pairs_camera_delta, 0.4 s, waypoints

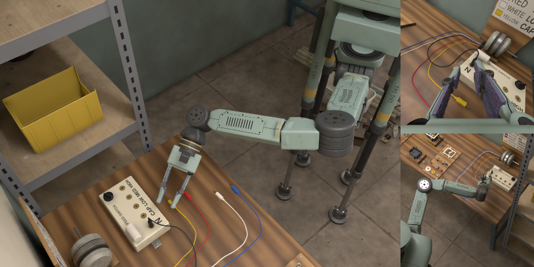R -90 184 1090, -38 92 -9, -92 -38 1, 28. Camera 1042, -4 -64 -77

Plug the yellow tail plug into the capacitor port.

position x=+3 y=-8 z=+3 rotation rx=+20.4 ry=-9.8 rz=-11.9
